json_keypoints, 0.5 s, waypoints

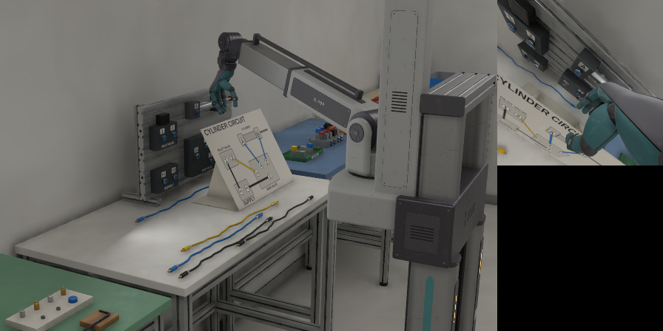R 687 -260 304, -47 1 -88, 88 -3 -47, 50, tips 15 15 122, 21 80 123, 4 80 123, -12 81 120, -28 82 106. Base. Camera -567 1998 809, 44 -86 -27, -89 -46 0
{"arm": {"points": [743.1, -261.6, 410.4, 656.2, -259.3, 320.6, 718.2, -261.1, 287.9], "thumb": [15.0, 14.9, 121.8], "index": [21.1, 80.3, 123.2], "middle": [4.1, 79.8, 123.0], "ring": [-12.4, 80.9, 119.7], "little": [-27.6, 81.8, 106.4]}, "base": [0.0, 0.0, 0.000]}

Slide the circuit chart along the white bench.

{"arm": {"points": [709.2, -259.0, 342.4, 622.2, -256.7, 252.6, 684.3, -258.5, 219.9], "thumb": [15.1, 14.8, 121.8], "middle": [4.1, 79.3, 123.0], "ring": [-12.4, 80.7, 119.7], "little": [-27.6, 81.8, 106.6]}, "base": [0.1, -0.2, 0.000]}
